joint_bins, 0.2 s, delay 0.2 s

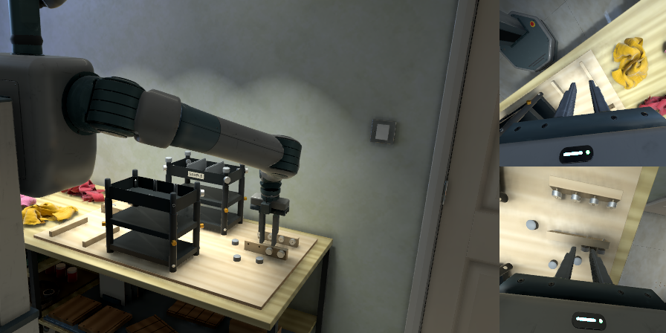R joints 68 39 -93 68 78 -65 31, 699 -345 859, 6 1 -100, 3 -100 -1, 34. L joints 31 66 -35 121 71 -99 -162, 462 417 1013, 0 0 -100, 42 91 0, 32. Torso joints 867. Base. Camera -626 -879 1511, 87 41 -26, 44 -90 5

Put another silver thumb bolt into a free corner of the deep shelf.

128 128 128 128 128 128 128 68 128 128 128 128 128 128 128 64 128 128 128 128
